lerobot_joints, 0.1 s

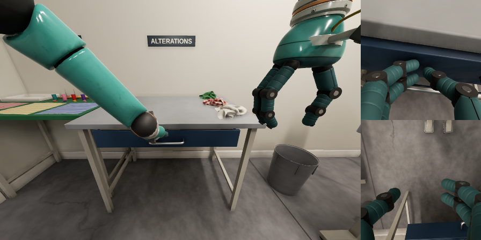R joints 81 67 -49 120 94 -101 -19, 401 -200 920, -9 0 -100, 0 100 0, 59, tips 0 -39 146, 12 37 147, -12 38 147. L joints 104 26 -130 72 -155 42 47, 687 106 710, 78 1 -63, 8 -99 7, 4, tips 0 11 146, 12 -11 147, -12 -10 147. Torso joints 431. Base. Head 0 23. Camera 195 0 1003, 92 0 -39, 0 -100 0
{"right_j1.pos": 81.0, "right_j2.pos": 67.4, "right_j3.pos": -49.4, "right_j4.pos": 120.2, "right_j5.pos": 94.5, "right_j6.pos": -101.0, "right_j7.pos": -19.2, "right_grip.pos": 47, "right_thumb_x.pos": 0.0, "right_thumb_y.pos": -39.0, "right_thumb_z.pos": 145.8, "right_index_x.pos": 11.5, "right_index_y.pos": 37.5, "right_index_z.pos": 146.5, "right_middle_x.pos": -11.5, "right_middle_y.pos": 37.5, "right_middle_z.pos": 146.7, "left_j1.pos": 104.2, "left_j2.pos": 26.1, "left_j3.pos": -129.9, "left_j4.pos": 71.7, "left_j5.pos": -155.4, "left_j6.pos": 42.2, "left_j7.pos": 46.9, "left_grip.pos": 3, "left_thumb_x.pos": 0.0, "left_thumb_y.pos": 11.1, "left_thumb_z.pos": 145.7, "left_index_x.pos": 11.5, "left_index_y.pos": -10.7, "left_index_z.pos": 147.1, "left_middle_x.pos": -11.5, "left_middle_y.pos": -9.8, "left_middle_z.pos": 146.9, "t1.pos": 431.3, "forward.pos": 0.0, "left.pos": 0.0, "turn_left.pos": 0.0, "pan.pos": 0.0, "tilt.pos": 22.9}

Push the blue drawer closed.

{"right_j1.pos": 80.9, "right_j2.pos": 67.3, "right_j3.pos": -49.5, "right_j4.pos": 120.0, "right_j5.pos": 94.4, "right_j6.pos": -101.0, "right_j7.pos": -19.4, "right_grip.pos": 48, "right_thumb_x.pos": 0.0, "right_thumb_y.pos": -39.3, "right_thumb_z.pos": 145.8, "right_index_x.pos": 11.5, "right_index_y.pos": 37.7, "right_index_z.pos": 146.6, "right_middle_x.pos": -11.5, "right_middle_y.pos": 37.9, "right_middle_z.pos": 146.7, "left_j1.pos": 103.9, "left_j2.pos": 25.6, "left_j3.pos": -129.9, "left_j4.pos": 69.6, "left_j5.pos": -155.4, "left_j6.pos": 41.0, "left_j7.pos": 46.2, "left_grip.pos": 3, "left_thumb_x.pos": 0.0, "left_thumb_y.pos": 10.9, "left_thumb_z.pos": 145.9, "left_index_x.pos": 11.5, "left_index_y.pos": -9.9, "left_index_z.pos": 147.2, "left_middle_x.pos": -11.5, "left_middle_y.pos": -10.0, "left_middle_z.pos": 147.0, "t1.pos": 431.5, "forward.pos": -0.2, "left.pos": 0.0, "turn_left.pos": 0.0, "pan.pos": -0.1, "tilt.pos": 22.9}
